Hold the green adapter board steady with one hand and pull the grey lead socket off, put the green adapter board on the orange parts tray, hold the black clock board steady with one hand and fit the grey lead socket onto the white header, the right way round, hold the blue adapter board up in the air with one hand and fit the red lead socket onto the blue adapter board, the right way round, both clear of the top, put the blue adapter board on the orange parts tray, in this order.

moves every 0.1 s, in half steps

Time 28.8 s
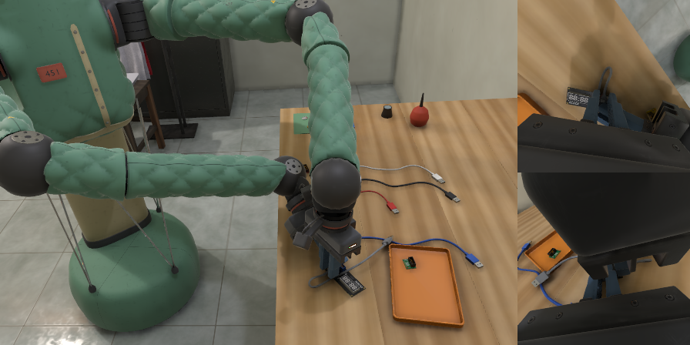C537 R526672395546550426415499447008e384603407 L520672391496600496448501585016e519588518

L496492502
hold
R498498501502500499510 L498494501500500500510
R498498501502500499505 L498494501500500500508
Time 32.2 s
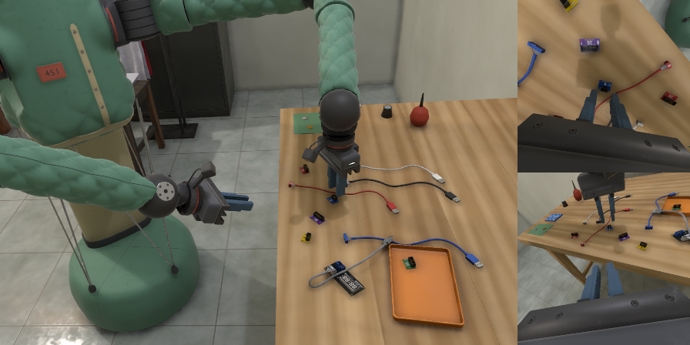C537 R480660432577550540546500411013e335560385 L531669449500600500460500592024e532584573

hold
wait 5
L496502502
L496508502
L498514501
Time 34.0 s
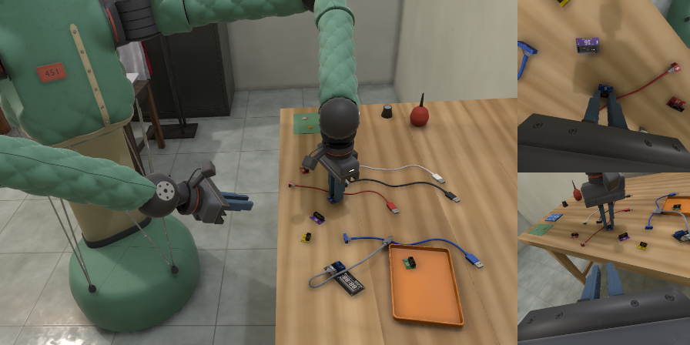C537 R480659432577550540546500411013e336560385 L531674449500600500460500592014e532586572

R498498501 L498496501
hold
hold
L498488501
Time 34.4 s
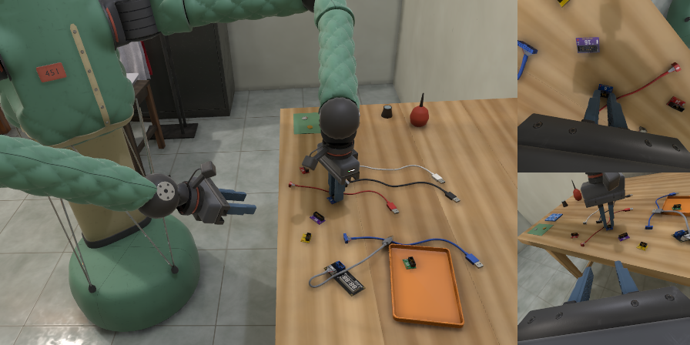C537 R480660432577550540546500411040e336560385 L531674449500600500460500592014e532586572

L498472501e499492485
L483450498499498503500e498482488
L461430494497496506500
R502496504 L428430488493494513500
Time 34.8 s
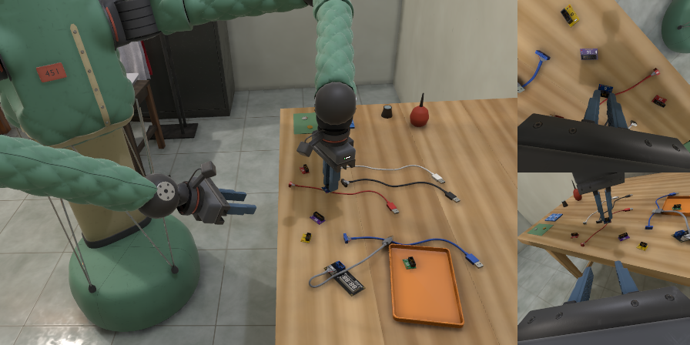C537 R480660432577550540546500411040e336560385 L526663448497600498458501591014e532582573

R512494510 L400450485493492517500
R529492516 L394470483493494517500e500502478
R548492527 L406482484494496514500e500500478
R558492533 L430488487494496510500e499500476
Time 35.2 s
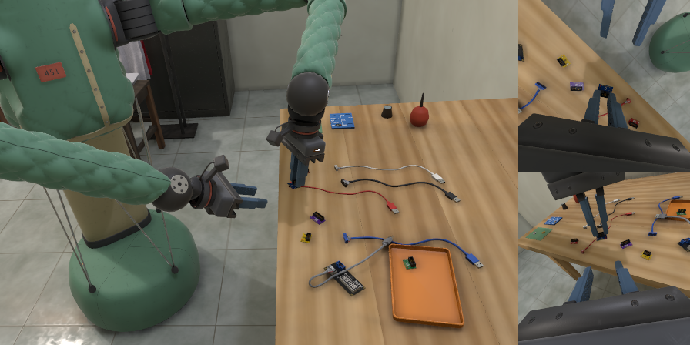C537 R488658436577550540546500411040e342559387 L506657444486599493454500589014e532581572

R556498534 L455492492
R545500526 L474492498499500503500
R533502519e548514518
R524500515e540512515 L493496499
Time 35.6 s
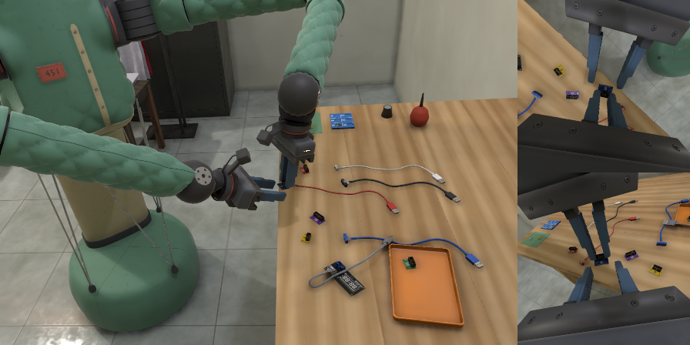C537 R498659441577550540546500411040e352561391 L502657443484598492454500589014e532581571

R516500510e535506515
R508500507e529508512
Re521504509
hold
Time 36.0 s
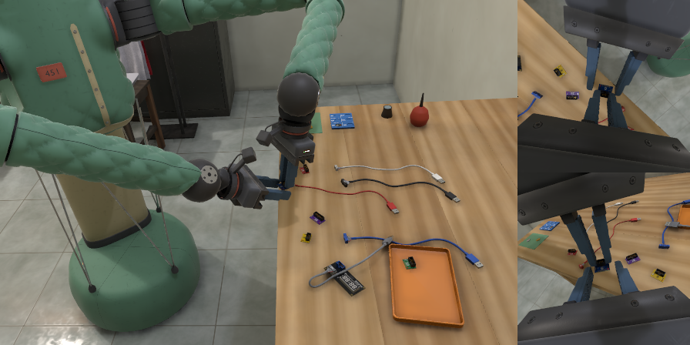C537 R500660442577550540546500411040e354562392 L502657443484598492454500589014e532581571

hold
hold
R498498501 L498496501
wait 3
R496496502
R497496504
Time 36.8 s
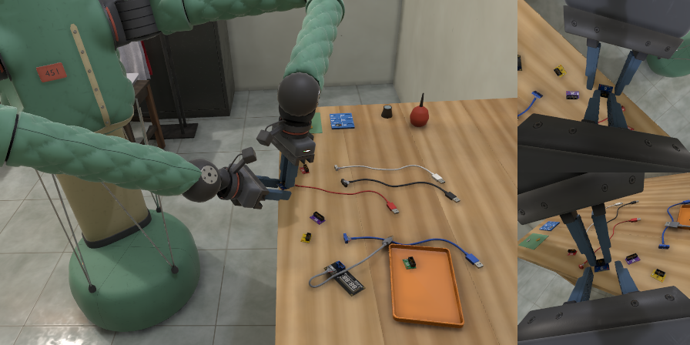C537 R500660442577550540546500411040e354562392 L502657443484598492454500589014e532581571

R500496504
R500498504503500501500
hold
hold
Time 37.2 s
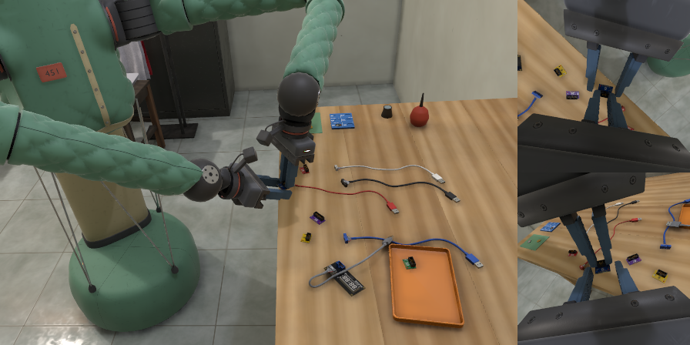C537 R500660442577550540546502411040e355562393 L502657443484598492454500589014e532581571

R496496502500500500460
hold
hold
hold
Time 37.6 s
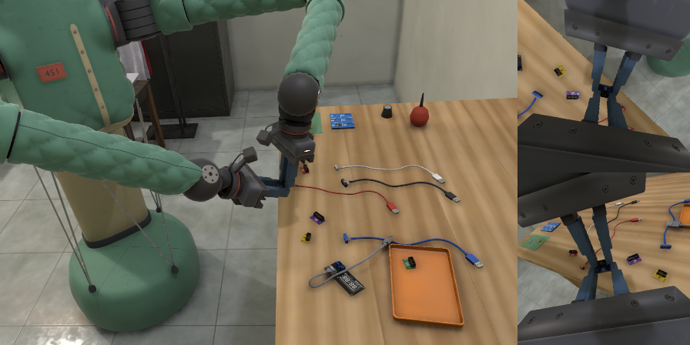C537 R500659442576550541546502411024e355561393 L502657443485598492454500589014e532581571

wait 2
L496496502500500500510
L496496502500500500509
hold
R498498501
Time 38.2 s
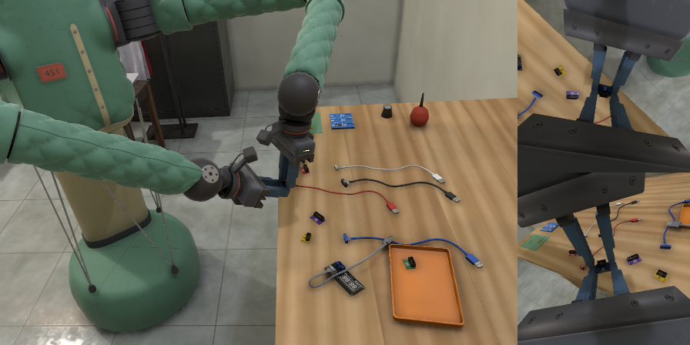C537 R500659442577550540546502411024e355561393 L502657443484598492454500589023e532581571

L501494502
L506484503
L514478518500508500500
L520480542501526502500
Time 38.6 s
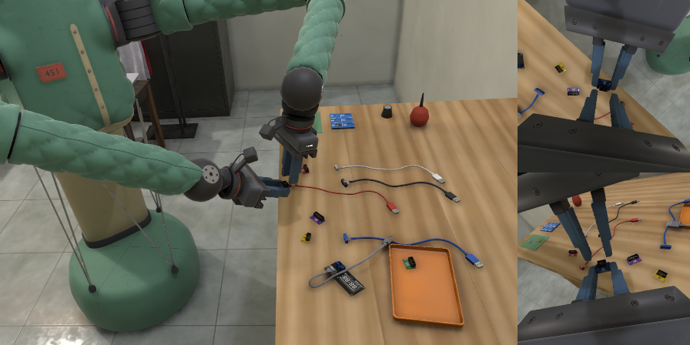C537 R500660442577550540546502411024e355562393 L503655445484598492456500590023e532580573

L519490562501548506500
L514504570500566509500e502520533
L507522564500574509500e501520520
L501542554498570510500e502526512
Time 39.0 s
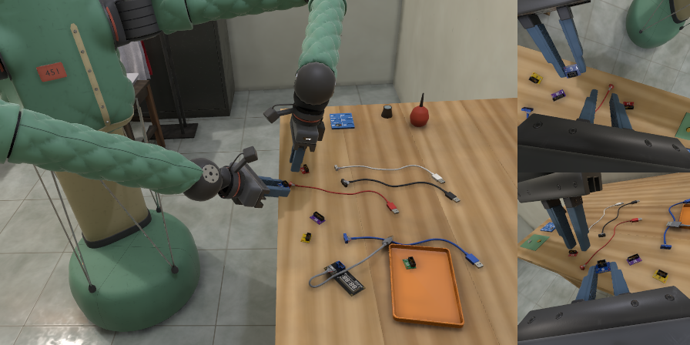C537 R500659443577550540546502411024e355562393 L507657459477597502504499600023e532583582

L500554538498552510500e502528499
L500556521500526504500
L498544505
L496528502
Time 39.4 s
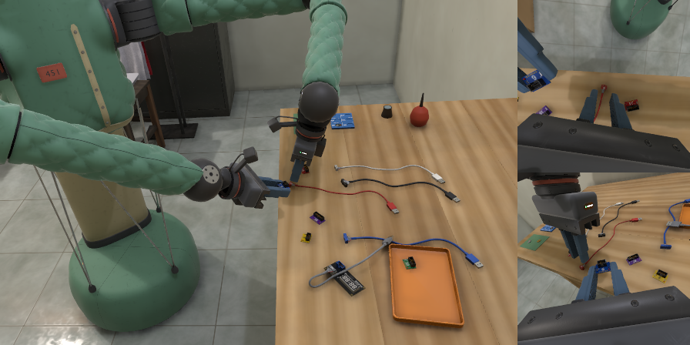C537 R500660442577550540546502411024e355562393 L507668463474596506521500598023e532588584

L498514501
L498504501
hold
hold
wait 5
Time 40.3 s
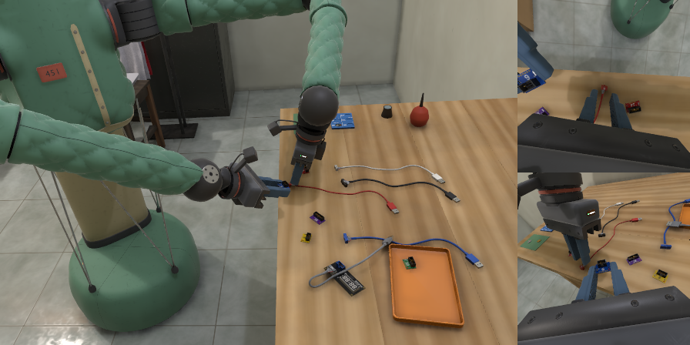C537 R500660443577550540546502411024e355562393 L507670463474596506521500598023e532589583

L496502500
L494508501
L491512500
L491514500
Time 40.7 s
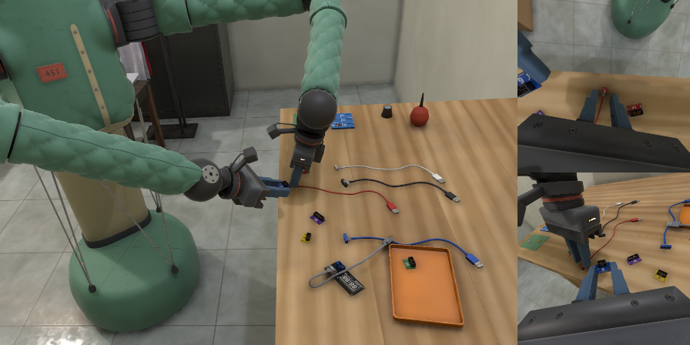C537 R500660443577550540546502411024e355562393 L506672463474596506521500598023e532590583

L494510501
L495506503
L496502502
hold
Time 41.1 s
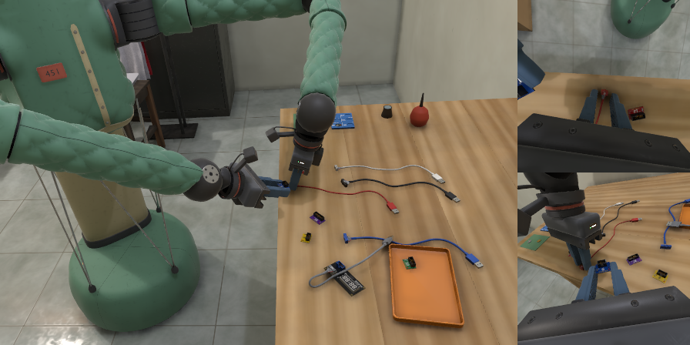C537 R500660443577550540546502411024e355562393 L506674463474596506521500598023e532591583

L497496499
hold
L497496499499498498477
hold
L498496501500500500500
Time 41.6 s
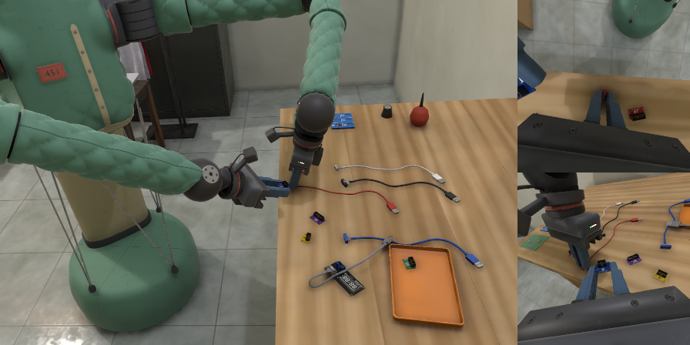C537 R500660442577550540546502411024e355562393 L506674463475597505520500598011e532591583

hold
L498494501
L496482502
L496466502500498500500
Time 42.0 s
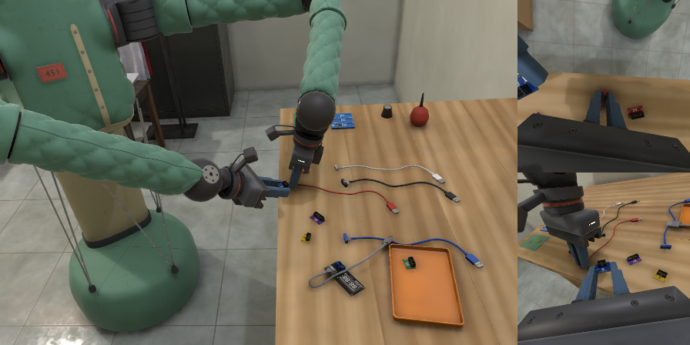C537 R500660442577550540546502411024e355562393 L506672463474597506521500598011e532590583

L498438501501488497500e499478498
L497412499502476495500e498470501
L494398489503456492500e497464499
L494406476503440492500
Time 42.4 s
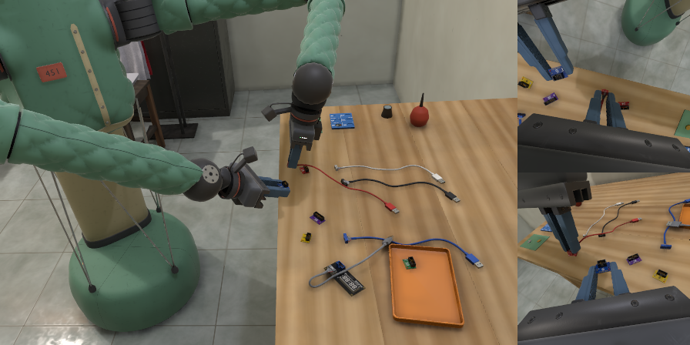C537 R500660443577550540546502411024e355562393 L506658462477597502503499600011e532584586

L492432446503434492500
L489466422503438494500
L487494419502452495500
R497498499 L486512435498468496500e499494433
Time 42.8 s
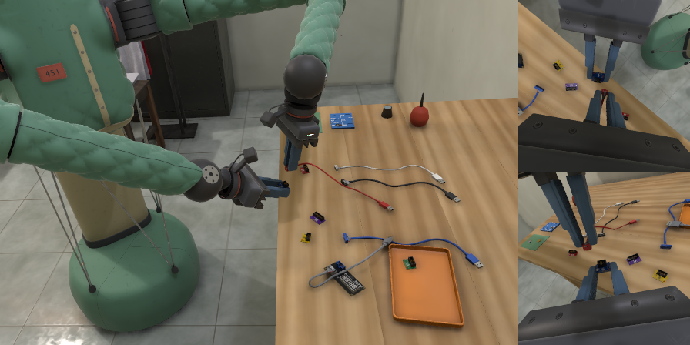C537 R500660442576550541546502411024e356562393 L504650447483598495458498591011e532580576

R496496502 L490518467499484498500
L494514492
L494508501
hold
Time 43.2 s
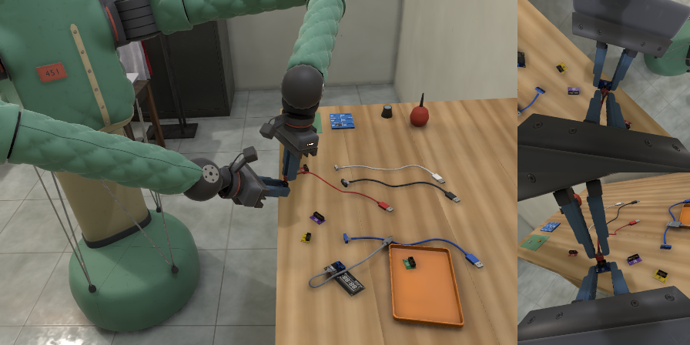C537 R500659443577550540546502411024e355562393 L503653444484598494454498589011e532579572

hold
hold
hold
hold
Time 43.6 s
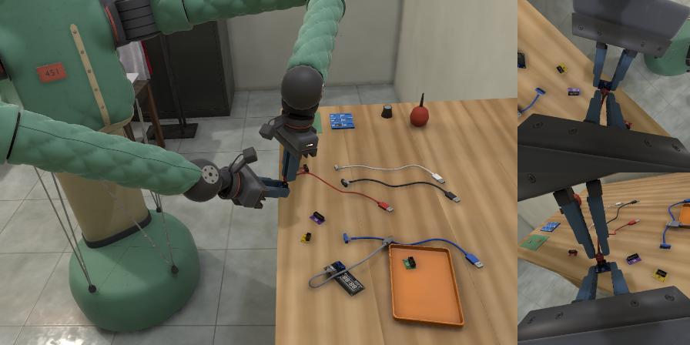C537 R500660442577550540546502411024e355562393 L503653444483598494454498589011e532579571

hold
hold
hold
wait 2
L498500501
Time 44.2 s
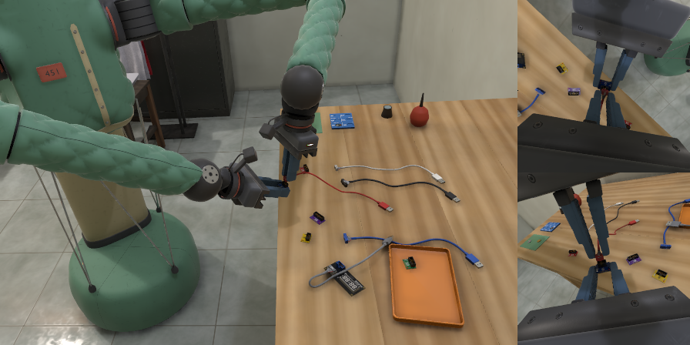C537 R500660442577550540546502411024e355562393 L503653444483598494454498589011e532579571

L497502499498500501500
L497502499
L496500500
L496500502
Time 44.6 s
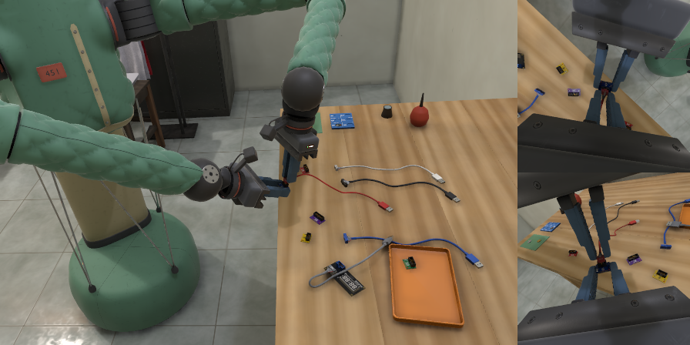C537 R500660443577550540546502411024e355562393 L503654444483598493454498589011e532580571

L496500502
L496502500
L496502500
L496504500
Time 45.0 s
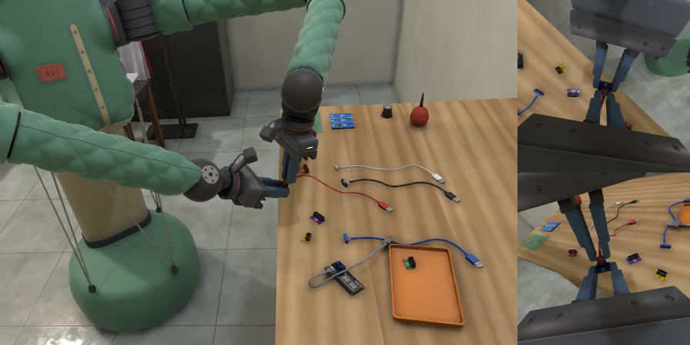C537 R500660442576550540546502411024e355561393 L503655444483598493454498589011e532580571

L496506500
hold
R499494503499500498500
hold
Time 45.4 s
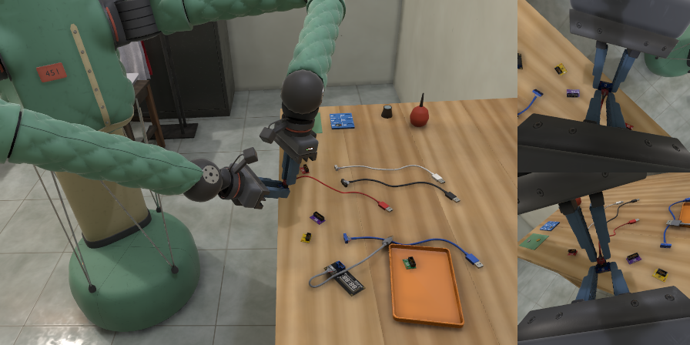C537 R500660442576551540546501411024e356561393 L503655444483598493454498589011e532581571

hold
R499492503 L496502500
R499490503 L496504500
R499488503 L496508500
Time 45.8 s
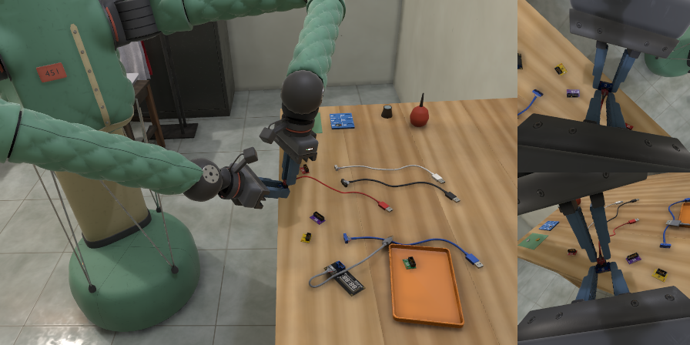C537 R500660442576551540546501411024e356561393 L503656444483598493454498589011e532581571

L496510500
R499486503 L495510498
R499484503 L495510498
L494510501
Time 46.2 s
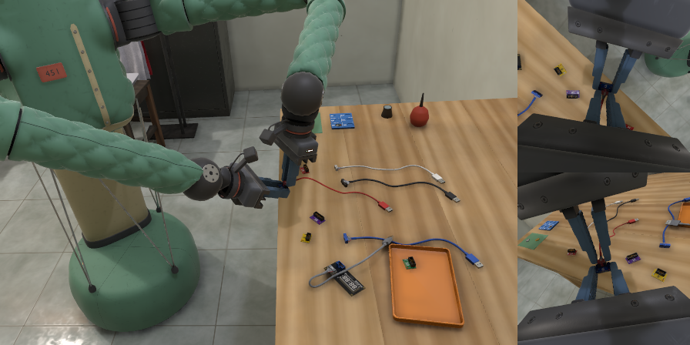C537 R500660442576551540545501411024e356560394 L502656443483598493454498589011e532581571

hold
R500488504 L496504502
R499490503 L498498501
R499492503 L497494499
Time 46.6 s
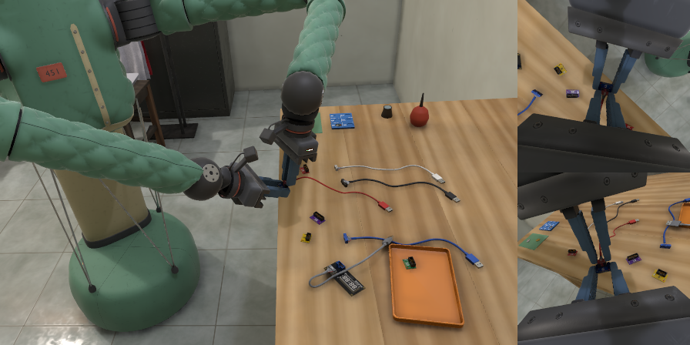C537 R500660442576551540546501411024e356560393 L503656444483598493454498589011e532581571

R496496502 L497492499
hold
L498494501
L498494501
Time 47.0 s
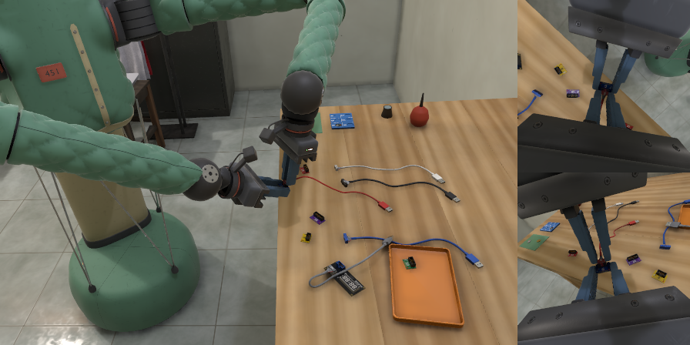C537 R500659442577550540546501411024e355562393 L503656444483598493454498589011e532581571

hold
R496498502500500500516
hold
hold
hold
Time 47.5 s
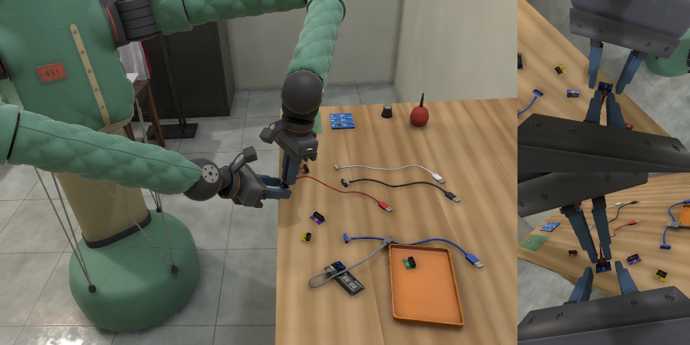C537 R500659443577550540546501411040e355562393 L503655444483598493454498589011e532581571

R496498500
R486498494
R468496487e487502493
R446490474
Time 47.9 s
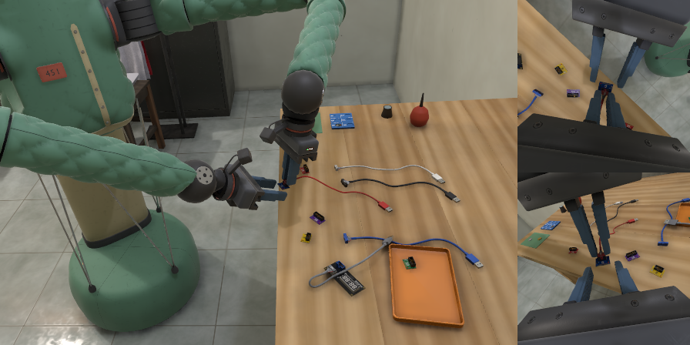C537 R496659441577550540546501411040e352562391 L503655444483598493454498589011e532581571

R427488464 L497496499
R425484465 L508494494501498497500
R438482472 L521494484502494499500e499498476
R458484481 L540496461504484498500e496496450
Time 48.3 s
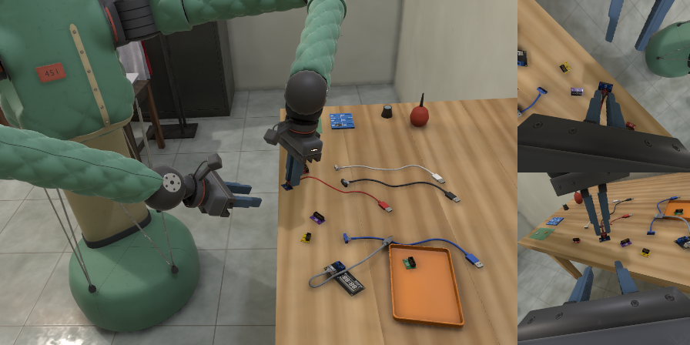C537 R483657434577550540546501411040e339558387 L505655442484598493452498588011e532581570

R474490489 L556500439505472497500e494500429
R487494493 L564502424507460496500e490500413
L566502420507452496500e487498405
L564500419509446495500e483500403
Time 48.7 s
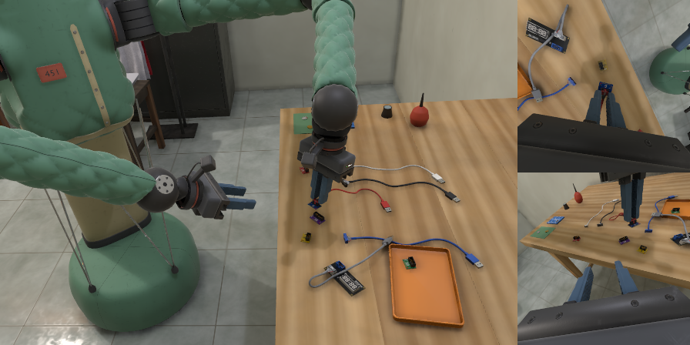C537 R480656432577550540546501411040e336556387 L520656425487599495427494569011e530579555

L565498421508442494500e479500396
L564500419510438493500e474504394
L565500421508438494500e470510391
L563502422507438492500e465512385
